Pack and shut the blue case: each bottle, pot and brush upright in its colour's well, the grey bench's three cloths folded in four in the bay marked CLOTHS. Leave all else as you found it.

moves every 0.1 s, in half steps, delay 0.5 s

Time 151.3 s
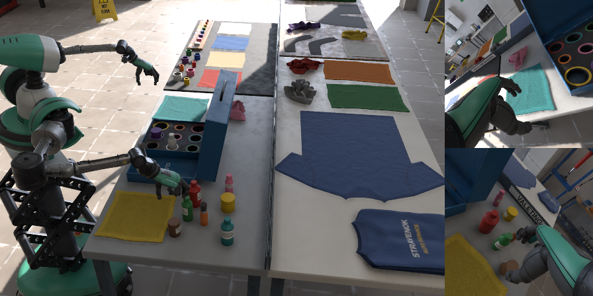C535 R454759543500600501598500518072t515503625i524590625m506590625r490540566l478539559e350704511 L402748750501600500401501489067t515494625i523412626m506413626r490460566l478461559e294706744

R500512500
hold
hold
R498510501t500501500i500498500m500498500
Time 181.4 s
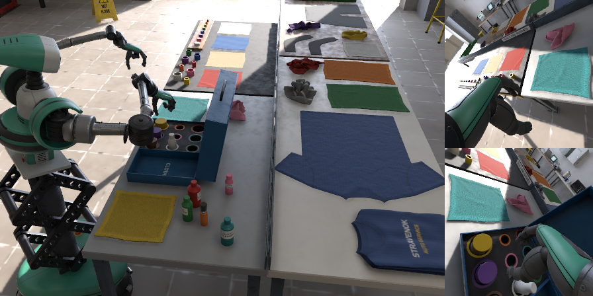C535 R430754688500600501579499561056t515511624i524582626m506582625r490541566l478539559e423717589 L385737778500600500414500448067t515494625i523412626m506413626r490460566l478461559e283703745

R524498407498498501500
R520496406500496500500
R517496406500496500500
R517496406
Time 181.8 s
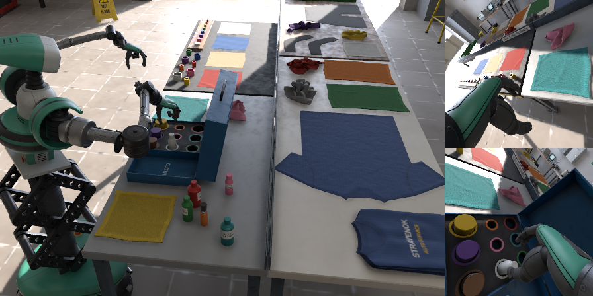C535 R437754668500600500579499561056t515511624i524582626m506582625r490541566l478539559e422716569 L385737778500600500414500448067t515494625i523412626m506413626r490460566l478461559e283703745

R515496406498496501500
R515496406
R515496405500496500500
R515496405
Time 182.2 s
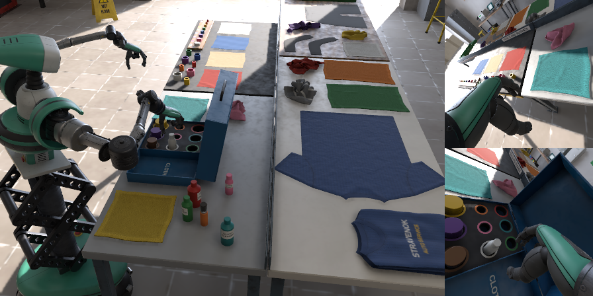C535 R443754648501600501578499563056t515511624i524582626m506582625r490541566l478539559e414714549 L385737778500600500414500448067t515494625i523412626m506413626r490460566l478461559e283703745

R515496405501498502500e429484448
R515496406499496503500
R515494406500496500500
R518496407500496500500
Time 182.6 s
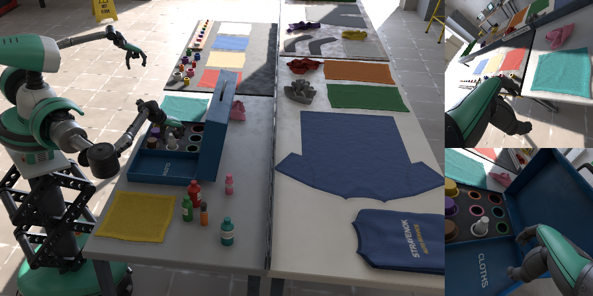C535 R446753628501600500576500565056t515511624i524582626m506582625r490541566l478539559e402709532 L385737778500600500414500448067t515494625i523412626m506413626r490460566l478461559e283703745

R524496407
R532498409498494501500
R538498413500492500500
R546498416500492500500
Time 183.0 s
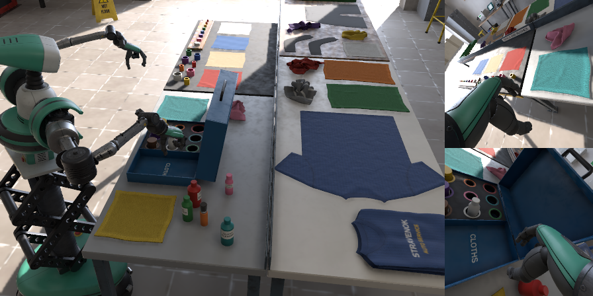C535 R449752607500600500575500567056t515511624i524582626m506582625r490541566l478539559e386705520 L385737778500600500414500448067t515494625i523412626m506413626r490460566l478461559e283703745

R552498418500492500500e502514499
R555498421500490500500
R556500422500490500500
R557500424497490499500
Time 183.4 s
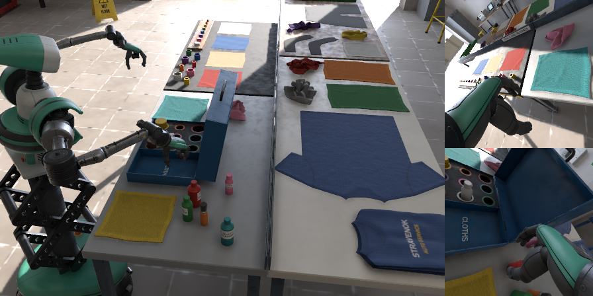C535 R455752587500600500572500569056t515511624i524582626m506582625r490541566l478539559e374703515 L385737778500600500414500448067t515494625i523412626m506413626r490460566l478461559e283703745

R557500424497490499500
R555500425499490498500
R551504429500492500500
R538518449500494500500
